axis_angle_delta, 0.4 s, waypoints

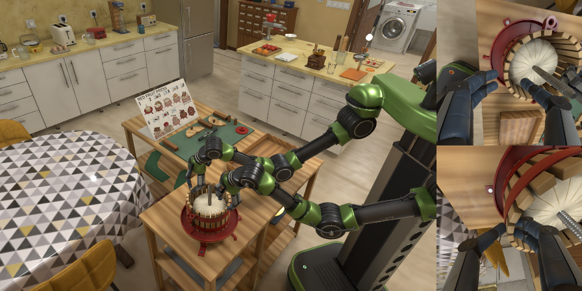R 781 -316 933, 24 26 -94, -55 83 9, 6, tips 0 -12 145, 12 11 146, -12 11 146. L 684 -155 992, 8 -12 -99, 51 -85 14, 37, tips 0 28 145, 12 -26 147, -12 -26 147. Base. Camera 964 550 1844, -26 -76 -60, -95 31 2

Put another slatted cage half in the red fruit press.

right position: -0.9 1.5 0.0; rotation: 0.70 0.71 0.07 0.2; gripper: 0.0; thumb: 0.0 2.1 -1.0; index: 0.0 -2.0 -1.0; middle: 0.0 -2.3 -1.2
left position: 0.0 0.0 0.0; rotation: -0.81 -0.59 0.01 0.3; gripper: 3.7; thumb: 0.0 0.0 0.0; index: 0.0 0.0 0.0; middle: 0.0 0.0 0.0
base: 0.0 0.0 0.0
